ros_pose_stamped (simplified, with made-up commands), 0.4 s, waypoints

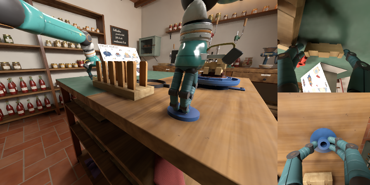R 457 29 28, 0 1 -100, -95 33 0, 26, tips 0 -24 146, 12 18 147, -12 20 147. L 689 545 29, 37 5 -93, -15 99 -1, 105, tips 0 62 146, 12 -61 147, -12 -61 147. Base. Head 24 17. Camera 184 38 136, 87 39 -30, 41 -91 0
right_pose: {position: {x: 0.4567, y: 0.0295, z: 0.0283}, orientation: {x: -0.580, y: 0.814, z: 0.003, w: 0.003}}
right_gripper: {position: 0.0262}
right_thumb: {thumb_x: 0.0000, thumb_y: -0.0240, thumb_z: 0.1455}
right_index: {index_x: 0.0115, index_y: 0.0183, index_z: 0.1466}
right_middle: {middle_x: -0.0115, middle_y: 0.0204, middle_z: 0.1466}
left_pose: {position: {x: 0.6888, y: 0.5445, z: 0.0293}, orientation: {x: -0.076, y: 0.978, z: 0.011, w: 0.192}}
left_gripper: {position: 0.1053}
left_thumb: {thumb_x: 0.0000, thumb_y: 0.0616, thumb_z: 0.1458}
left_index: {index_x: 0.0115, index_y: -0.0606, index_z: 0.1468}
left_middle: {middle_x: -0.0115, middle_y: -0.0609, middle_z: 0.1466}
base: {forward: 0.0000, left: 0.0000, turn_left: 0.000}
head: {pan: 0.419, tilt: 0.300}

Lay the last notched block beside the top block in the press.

right_pose: {position: {x: 0.4569, y: 0.0293, z: 0.0320}, orientation: {x: -0.580, y: 0.814, z: 0.003, w: 0.003}}
right_gripper: {position: 0.0089}
right_thumb: {thumb_x: 0.0000, thumb_y: -0.0077, thumb_z: 0.1396}
right_index: {index_x: 0.0115, index_y: 0.0069, index_z: 0.1421}
right_middle: {middle_x: -0.0115, middle_y: 0.0077, middle_z: 0.1427}
left_pose: {position: {x: 0.6889, y: 0.5444, z: 0.0282}, orientation: {x: -0.076, y: 0.978, z: 0.011, w: 0.192}}
left_gripper: {position: 0.0939}
left_thumb: {thumb_x: 0.0000, thumb_y: 0.0561, thumb_z: 0.1458}
left_index: {index_x: 0.0115, index_y: -0.0546, index_z: 0.1468}
left_middle: {middle_x: -0.0115, middle_y: -0.0543, middle_z: 0.1466}
base: {forward: 0.0002, left: 0.0001, turn_left: 0.000}
head: {pan: 0.417, tilt: 0.300}
